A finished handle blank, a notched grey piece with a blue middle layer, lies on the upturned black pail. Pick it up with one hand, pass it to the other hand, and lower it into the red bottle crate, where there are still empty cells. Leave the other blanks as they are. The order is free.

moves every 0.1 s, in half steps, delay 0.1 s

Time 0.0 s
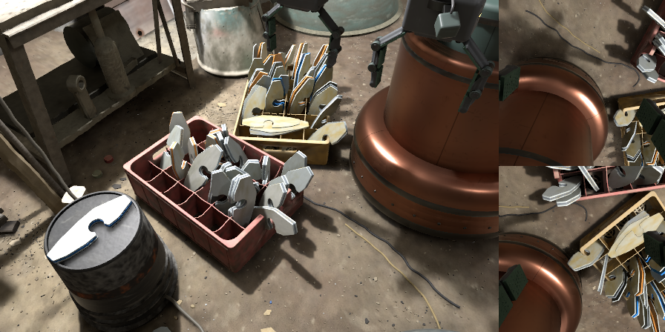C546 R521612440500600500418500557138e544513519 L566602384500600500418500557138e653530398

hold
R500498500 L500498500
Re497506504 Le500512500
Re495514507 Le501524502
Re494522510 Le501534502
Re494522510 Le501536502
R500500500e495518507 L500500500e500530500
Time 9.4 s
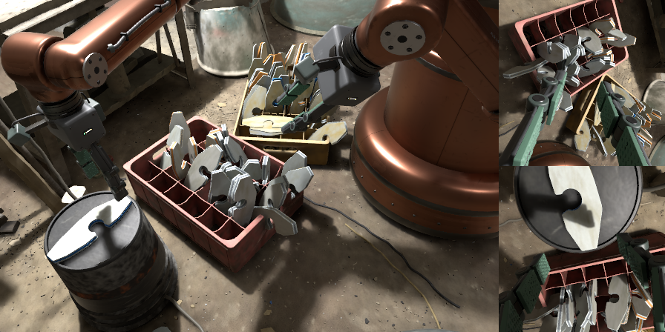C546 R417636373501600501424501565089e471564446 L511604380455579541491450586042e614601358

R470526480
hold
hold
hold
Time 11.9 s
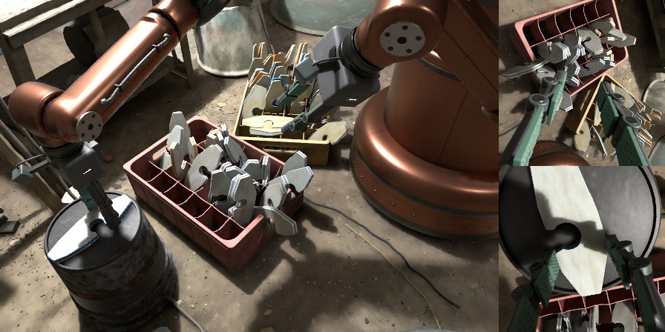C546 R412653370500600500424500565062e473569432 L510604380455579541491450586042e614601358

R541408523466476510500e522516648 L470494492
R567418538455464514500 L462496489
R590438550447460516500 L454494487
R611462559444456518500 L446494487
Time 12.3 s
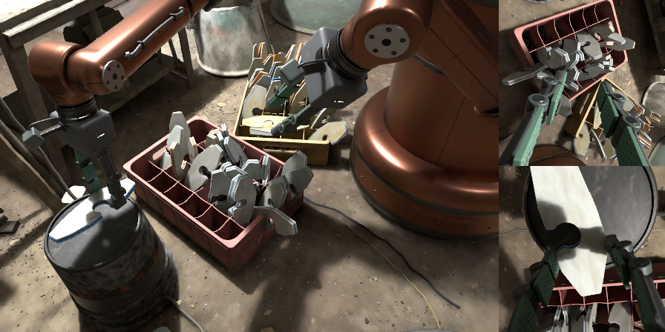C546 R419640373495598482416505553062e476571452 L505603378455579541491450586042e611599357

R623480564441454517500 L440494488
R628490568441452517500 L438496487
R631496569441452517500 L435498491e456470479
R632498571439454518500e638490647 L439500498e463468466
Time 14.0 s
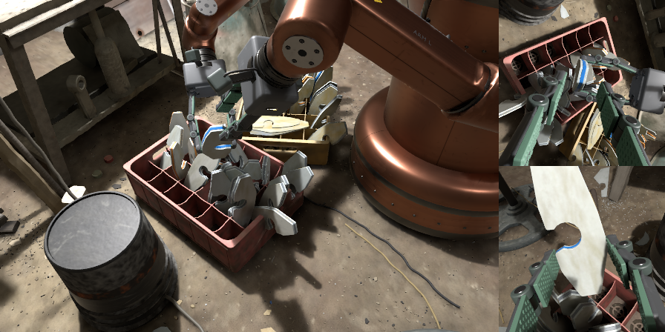C546 R472637401512549414401496484062e528572513 L483604378455579541491450586042e595588351

L474548526500500500460
L475544525500500500460
L479536519500500500460
L488522511498500501462
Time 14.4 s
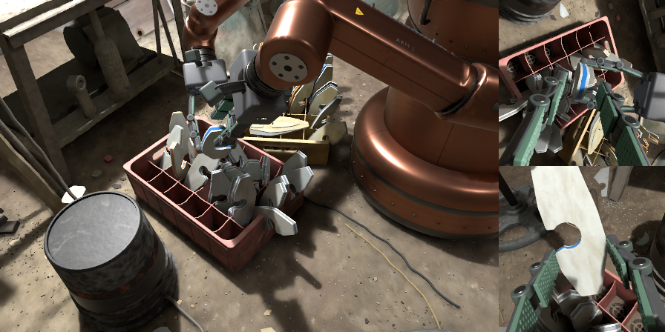C546 R472638401512550414401496484062e527572513 L479612382455579542491450586038e593588354

L494510506
hold
hold
L500500500500500500500
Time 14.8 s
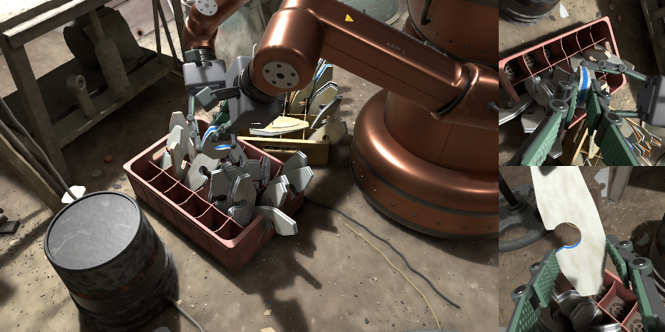C546 R472638401512549414401496484062e528572513 L477614383455579541491450586012e593587354

hold
hold
R503498501500500500512
hold
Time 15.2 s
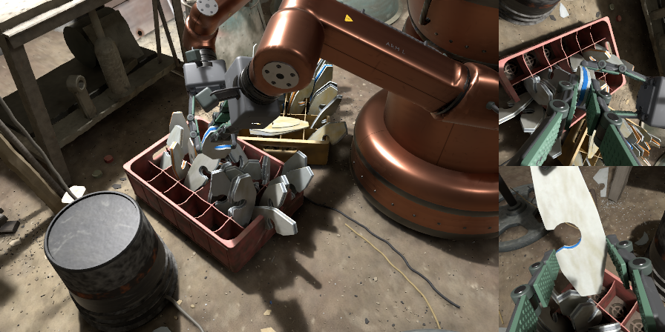C546 R472638401512550414401496484062e528572513 L477614383455579541490450586011e593587355

R501498502
hold
R499498503500500500520 L500498500500500500500
R498492513502500499500 L500500500493500499500
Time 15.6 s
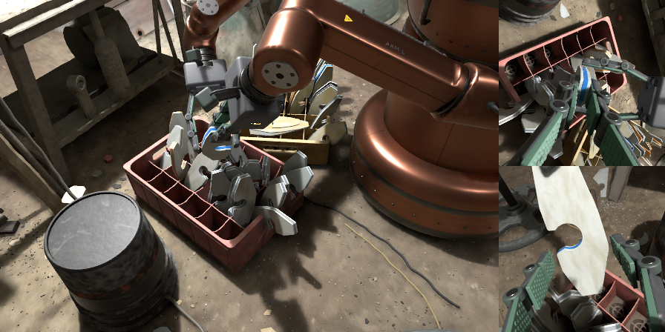C546 R472637402512549414401496484074e528572513 L477615383455579541491450586011e593587355

R497484527504500500500 L502506499486500499500
R495476540514502501500 L502512499474500499500
R496474546524502502500 L502518499466500496500
R495470549533504502500 L502520499459500496500
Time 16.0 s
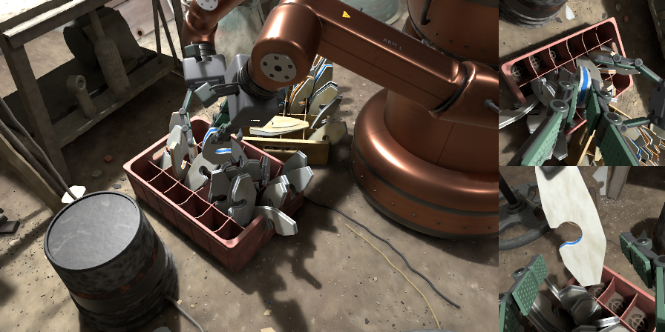C546 R472636405512552415401496484094e528569516 L477616383456582535491456590011e592587355

R496468550538504502500 L502522499456500495500e477480492
R496464550542506501500 L501522497454500496500e475474480
R496462550542506501500 L502528495454500496500e474474482
R498464545538506502500 L502544495461502497500
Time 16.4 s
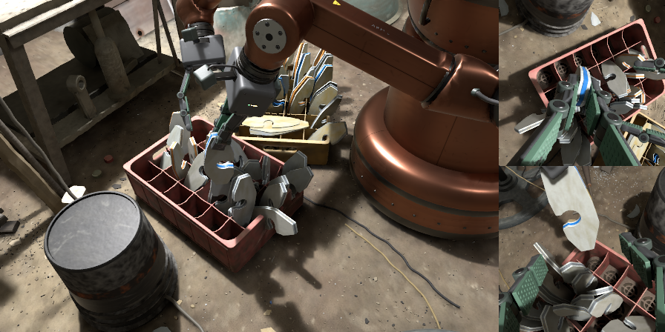C546 R471631413509568427401498486094e524556523 L477619383458590514490480597011e589584354

R498468540533504502500 L501562497469502497500
R499474531526504501500 L502584499
R499480523522502502500 L502596499
R501486513 L502588499
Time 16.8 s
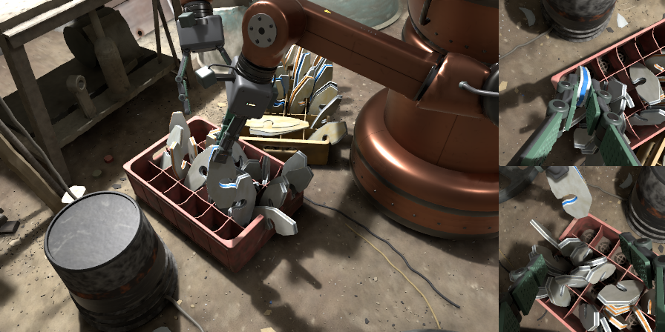C546 R470626420507581442401500489094e519545526 L477629382460592497490499599011e586582355

L502568499
L500538500
hold
hold
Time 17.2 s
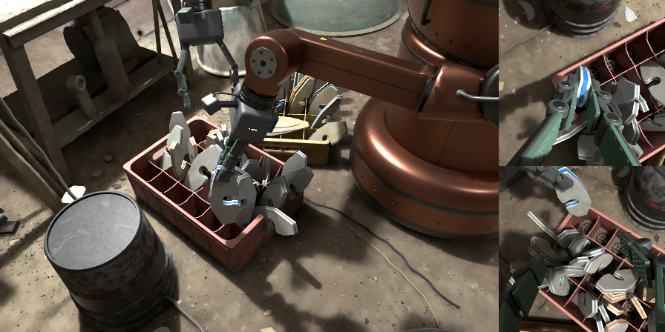C546 R470624422506584446401500489094e518543526 L478641382460592496490500600011e588584357

hold
hold
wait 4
L503518501
L503542501
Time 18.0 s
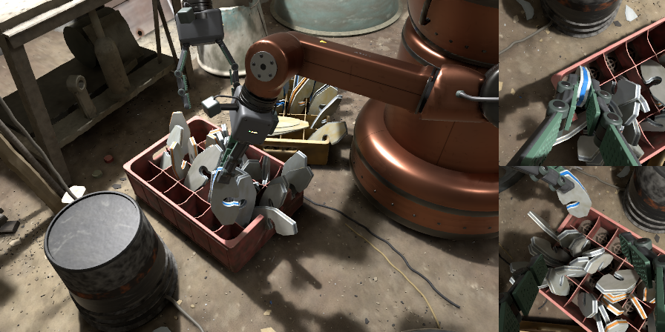C546 R470624422506584446401500489094e518543526 L477642382460592496490500600011e588584357

L503576501498502501500
L500598500e503504517
L500614500
L500618500
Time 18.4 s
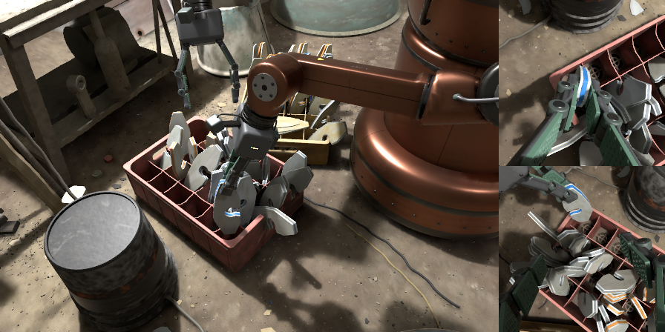C546 R470624422506584446401500489094e518543526 L478652382460591496491500600011e589585359

L502606499
L503588501
L502564499
L500544500
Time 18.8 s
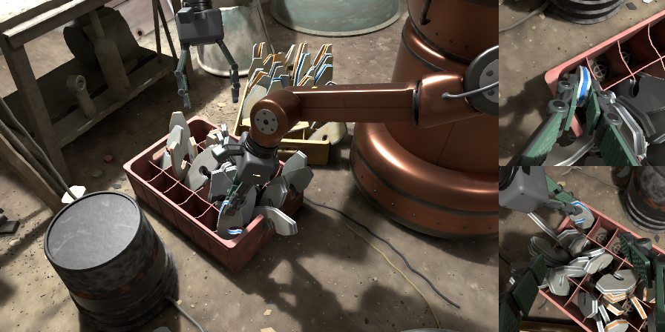C546 R470624422506584446401500489094e518543526 L478671382460591496491501600011e587584365

L500524500
hold
hold
hold
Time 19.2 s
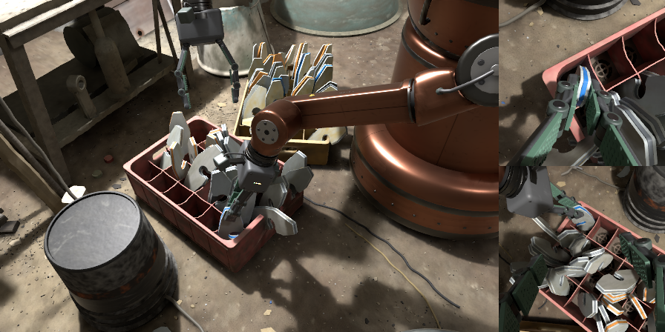C546 R470624422506584446401500489094e518543526 L478675382459591496491501600011e585582369

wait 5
L502502499500500500513
hold
hold
hold
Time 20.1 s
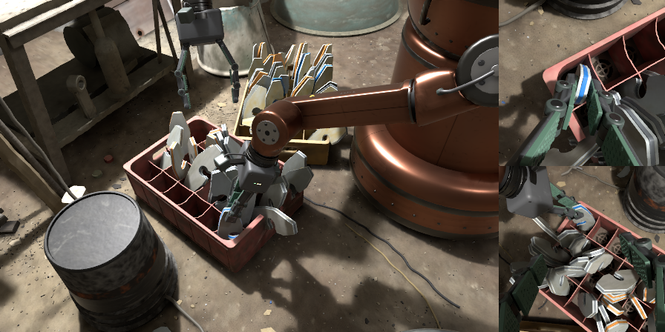C546 R470624422506584446401500489094e518543526 L478676382459591496491501600018e586582369

hold
hold
L503488501500500500507
L510472501
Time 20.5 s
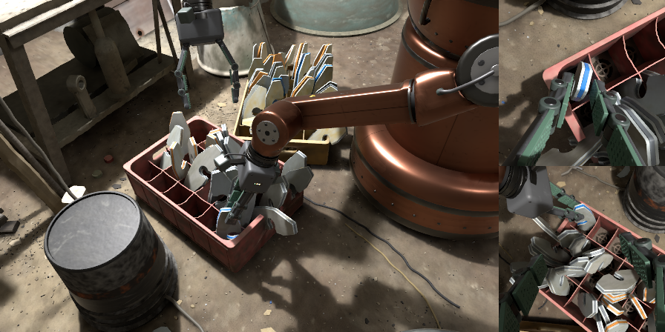C546 R470624422506584446401500489094e518543526 L478676382459591496491501600026e585582369

L522448502
L533424502e548538439
L538408502
L540404502
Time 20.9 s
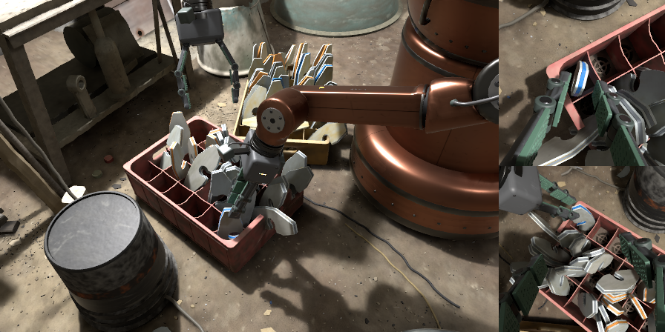C546 R470624422506584446401500489094e518543526 L481667383459591496491501600031e590586364

L537414500
L530430499
L521452500
hold
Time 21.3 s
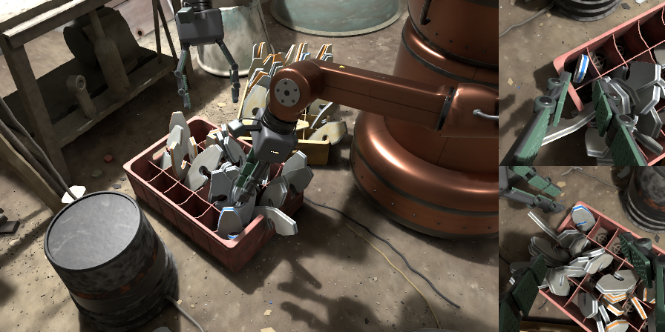C546 R470624422506584446401500489094e518543526 L487654383459591496491500600031e597591356

hold
hold
hold
hold
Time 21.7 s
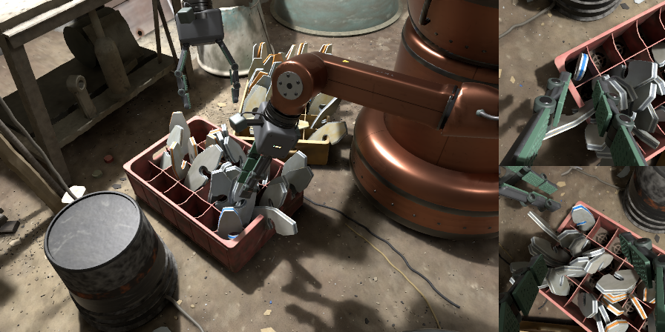C546 R470624422506584446401500489094e518543526 L488652383459591496491501600032e598591356

hold
hold
hold
hold
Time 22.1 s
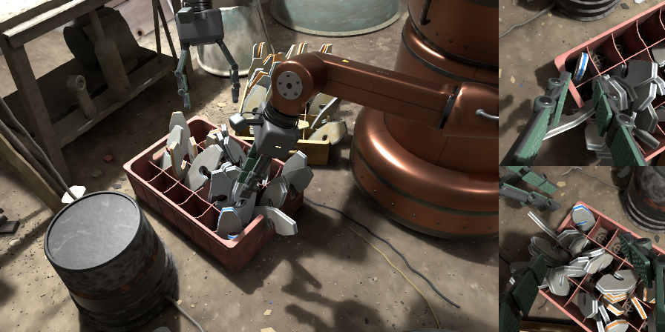C546 R470624422506584446401500489094e518543526 L488652383459591496491501600031e598591356

hold
hold
hold
hold
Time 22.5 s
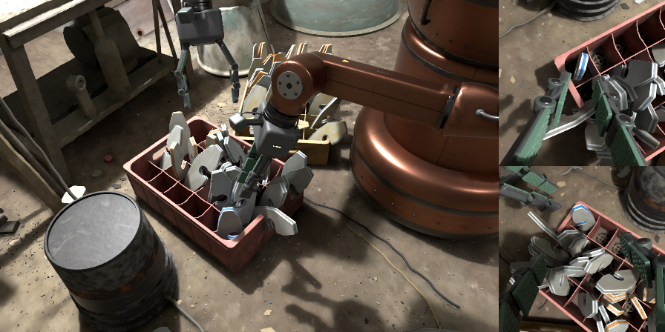C546 R470624422506584446401500489094e518543526 L488652383459591496491501600031e598591356

hold
hold
hold
hold
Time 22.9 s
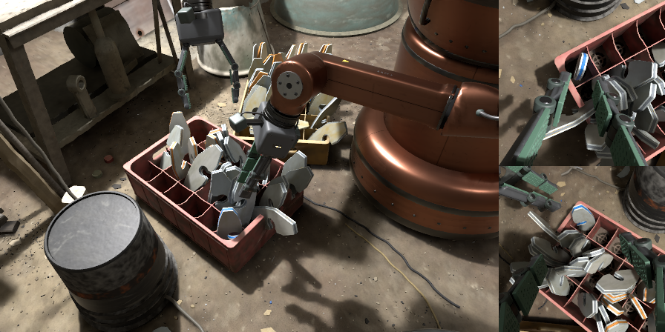C546 R470624422506584446401500489094e518543526 L488652383459591496491501600031e598591356

hold
hold
hold
hold
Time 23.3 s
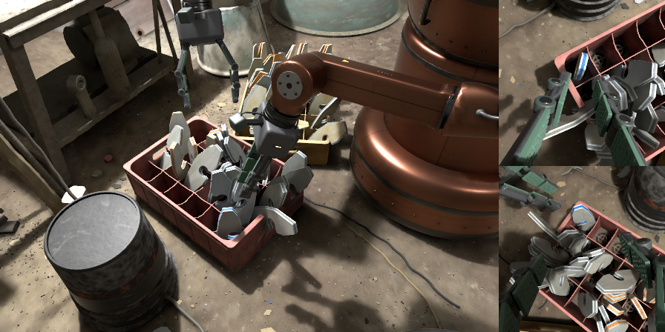C546 R470624422506584446401500489094e518543526 L488652383459591496491501600031e598591356

done
